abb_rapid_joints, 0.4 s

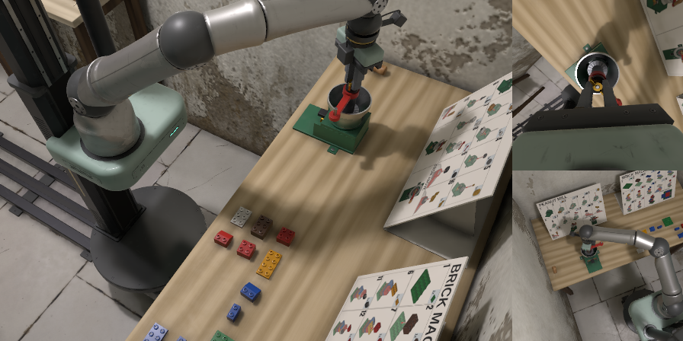R joints 1 48 62 74 139 -82 0, 545 320 974, 0 0 -100, 85 -53 0, 18. Torso joints 425. Camera 787 -477 1765, -32 48 -82, 86 51 -3
MoveAbsJ [1.3,47.6,62.5,73.9,138.7,-81.9,-0.1], vmax, fine, tool0;
g_MoveTo 17.7;
Set_torso [425.5];

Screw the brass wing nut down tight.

MoveAbsJ [0.9,47.4,61.9,73.5,139.1,-81.8,2.6], vmax, fine, tool0;
g_MoveTo 0.0;
